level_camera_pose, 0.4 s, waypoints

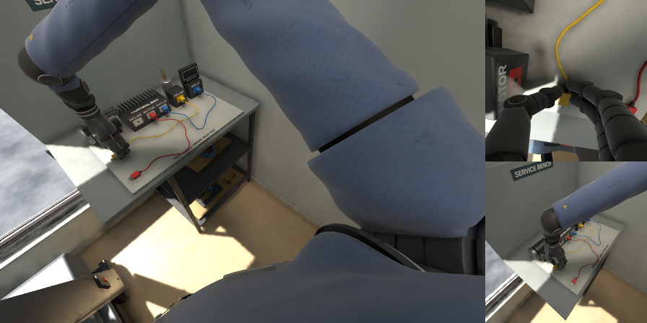R -486 562 484, 0 100 -3, 87 -1 -49, 8, tips 0 -17 175, 15 10 176, -15 16 178. Base. Camera 597, 0 79 61, 100 0 0
R378641371500600497587499451008t500500500i500500500m500500500 B500500500

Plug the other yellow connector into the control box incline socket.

R381633374501600493571494430000t500530484i500481490m500474488
